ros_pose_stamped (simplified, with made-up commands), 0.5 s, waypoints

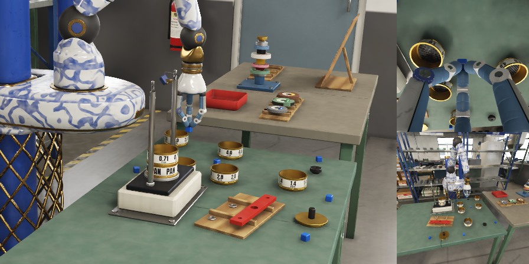R 333 165 872, 0 0 -100, 62 79 0, 5, tips 0 -11 147, 9 6 148, -8 5 147. Base. Camera 903 -1625 1384, -28 92 -28, 95 30 4
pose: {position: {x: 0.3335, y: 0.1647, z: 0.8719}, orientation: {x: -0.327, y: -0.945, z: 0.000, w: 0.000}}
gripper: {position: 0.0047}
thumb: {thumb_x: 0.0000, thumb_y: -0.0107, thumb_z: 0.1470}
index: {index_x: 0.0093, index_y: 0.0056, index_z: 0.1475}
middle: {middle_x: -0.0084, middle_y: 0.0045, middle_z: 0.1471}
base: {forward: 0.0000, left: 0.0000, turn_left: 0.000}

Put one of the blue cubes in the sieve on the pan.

pose: {position: {x: 0.3438, y: 0.0409, z: 1.0180}, orientation: {x: -0.306, y: -0.952, z: 0.001, w: 0.003}}
gripper: {position: 0.0000}
thumb: {thumb_x: 0.0000, thumb_y: -0.0051, thumb_z: 0.1443}
index: {index_x: 0.0019, index_y: 0.0009, index_z: 0.1433}
middle: {middle_x: -0.0015, middle_y: 0.0011, middle_z: 0.1434}
base: {forward: -0.0002, left: 0.0000, turn_left: 0.000}
